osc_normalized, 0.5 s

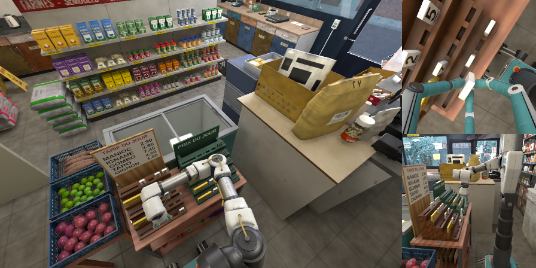R 365 21 166, 13 1 -99, -99 1 -13, 10, tips 0 -13 200, 8 6 201, -8 6 201. Base. Camera 45 -44 1187, 56 -33 -76, -51 -86 0

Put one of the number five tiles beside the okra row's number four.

[0.142, -0.705, 0.167, 0.004, 0.011, 0.013, 1.00, 0.000, 0.000, 0.000, 0.000, 0.000, 0.000, 0.000, 0.000, 0.000, 0.000, 0.000, 0.000]
